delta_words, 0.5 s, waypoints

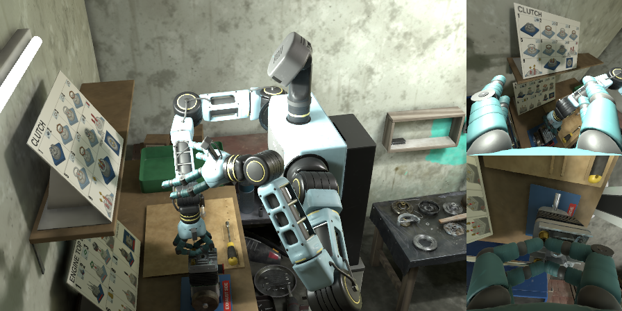R -155 1099 1114, 2 100 -9, 97 0 26, 1, tips 19 -9 108, 19 8 108, -19 6 107, -19 -6 107. L -136 666 953, -82 32 47, 41 -24 88, 112, tips 19 66 131, 19 -66 131, -19 -66 131, -19 66 131. Base. Camera 1305, -2 55 83, 100 3 0

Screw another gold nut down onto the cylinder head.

R left 23 down 2 away 11 cw 77 close 1t500505497i500492495m500494496r500506496 L left 1 tipaway 0 B501500500
